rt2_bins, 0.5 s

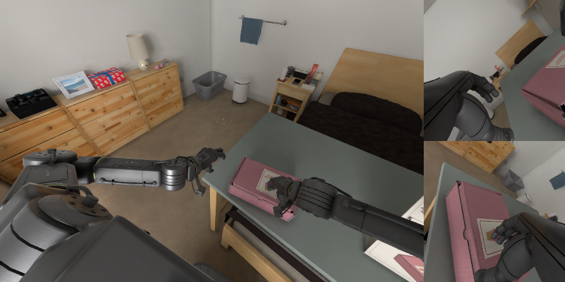R 437 -43 923, 3 -12 -99, 77 64 -5, 50, tips 13 8 104, 17 71 106, 3 71 105, -11 71 103, -22 70 93. L 442 186 957, 45 -12 -88, -85 23 -47, 50, tips 13 -8 104, 20 -71 105, 5 -71 105, -9 -33 56, -18 -33 50. Base. Head 28 46. Camera 124 38 1445, 61 32 -72, 47 -88 0

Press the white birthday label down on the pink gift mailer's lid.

0 138 123 118 128 129 185 97 128 128 128 128 128 128 128 128 128 128 128 128 128 128 128 128 128 128 128 128 128 96 128 128 128 128 128 128 128 128 128 128 128 128 128 128 128 128 128 128 128 128
